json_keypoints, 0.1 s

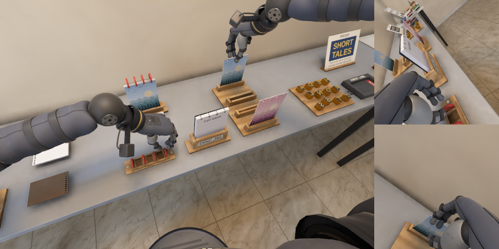R 637 -285 204, 3 0 -100, 99 15 3, 16, tips 14 31 124, 24 62 125, 6 63 125, -10 41 66, -21 40 59. L 420 -1 65, 0 0 -100, -16 99 0, 13, tips 15 -32 125, 24 -60 125, 6 -60 125, -10 -40 66, -21 -40 59. Base. Camera 123 -15 555, 59 -12 -80, -20 -98 0
{"right": {"points": [633.4, -285.6, 324.2, 619.3, -288.0, 203.7, 655.0, -282.5, 204.8], "thumb": [14.4, 31.4, 124.3], "index": [23.8, 62.4, 125.1], "middle": [5.9, 62.9, 124.9], "ring": [-9.6, 40.6, 65.8], "little": [-21.1, 39.6, 59.3]}, "left": {"points": [419.0, -1.6, 184.8, 416.9, 15.0, 64.9, 422.2, -17.3, 64.8], "thumb": [15.3, -32.5, 124.7], "index": [23.7, -60.5, 125.3], "middle": [5.8, -60.0, 125.5], "ring": [-10.0, -40.3, 65.8], "little": [-21.0, -39.5, 59.2]}, "base": [0.0, 0.0, 0.000]}

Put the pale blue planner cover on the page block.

{"right": {"points": [669.0, -312.0, 322.8, 656.0, -313.9, 202.2, 691.8, -308.2, 203.7], "thumb": [14.5, 31.8, 124.3], "middle": [5.9, 63.0, 124.9], "ring": [-9.7, 40.6, 65.9], "little": [-20.7, 39.6, 59.2]}, "left": {"points": [419.0, -1.7, 184.8, 416.8, 14.7, 64.9, 422.1, -17.2, 64.8], "thumb": [15.3, -32.7, 124.7], "index": [23.7, -60.1, 125.9], "middle": [5.8, -60.2, 125.6], "ring": [-10.1, -40.4, 66.4], "little": [-20.7, -39.5, 59.1]}, "base": [0.1, 0.0, 0.000]}
